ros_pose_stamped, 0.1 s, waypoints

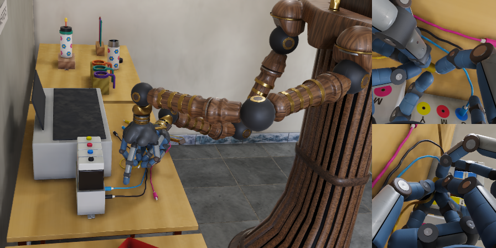R 779 47 77, 57 78 -28, 68 -26 68, 3, tips 0 -11 179, 14 0 178, 0 12 179, -10 1 179. L 800 79 71, 0 0 -100, -81 59 0, 11, tips 0 16 162, 121 0 175, 0 -15 163, -115 0 177. Base. Camera 1213 1594 959, -33 -85 -41, -94 32 9
right_pose: {position: {x: 0.7788, y: 0.0470, z: 0.0773}, orientation: {x: -0.519, y: -0.607, z: -0.600, w: 0.045}}
right_gripper: {position: 0.0033}
right_thumb: {thumb_x: 0.0000, thumb_y: -0.0111, thumb_z: 0.1785}
right_index: {index_x: 0.0136, index_y: 0.0003, index_z: 0.1783}
right_middle: {middle_x: 0.0001, middle_y: 0.0118, middle_z: 0.1789}
right_ring: {ring_x: -0.0101, ring_y: 0.0012, ring_z: 0.1791}
left_pose: {position: {x: 0.7997, y: 0.0793, z: 0.0713}, orientation: {x: -0.453, y: 0.892, z: 0.002, w: 0.001}}
left_gripper: {position: 0.0115}
left_thumb: {thumb_x: 0.0000, thumb_y: 0.0161, thumb_z: 0.1622}
left_index: {index_x: 0.1209, index_y: -0.0001, index_z: 0.1754}
left_middle: {middle_x: 0.0001, middle_y: -0.0149, middle_z: 0.1628}
left_ring: {ring_x: -0.1154, ring_y: 0.0000, ring_z: 0.1772}
base: {forward: 0.0000, left: 0.0000, turn_left: 0.000}

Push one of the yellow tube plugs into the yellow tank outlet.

right_pose: {position: {x: 0.7787, y: 0.0464, z: 0.0774}, orientation: {x: -0.520, y: -0.605, z: -0.601, w: 0.043}}
right_gripper: {position: 0.0000}
right_thumb: {thumb_x: 0.0000, thumb_y: -0.0027, thumb_z: 0.1739}
right_index: {index_x: 0.0012, index_y: 0.0002, index_z: 0.1714}
right_middle: {middle_x: 0.0004, middle_y: -0.0015, middle_z: 0.1713}
right_ring: {ring_x: 0.0040, ring_y: -0.0005, ring_z: 0.1714}
left_pose: {position: {x: 0.8188, y: 0.1045, z: 0.1113}, orientation: {x: -0.453, y: 0.892, z: 0.002, w: 0.001}}
left_gripper: {position: 0.0256}
left_thumb: {thumb_x: 0.0000, thumb_y: 0.0221, thumb_z: 0.1628}
left_index: {index_x: 0.1374, index_y: -0.0001, index_z: 0.1646}
left_middle: {middle_x: 0.0000, middle_y: -0.0229, middle_z: 0.1628}
left_ring: {ring_x: -0.1388, ring_y: 0.0000, ring_z: 0.1632}
base: {forward: -0.0005, left: 0.0000, turn_left: 0.000}
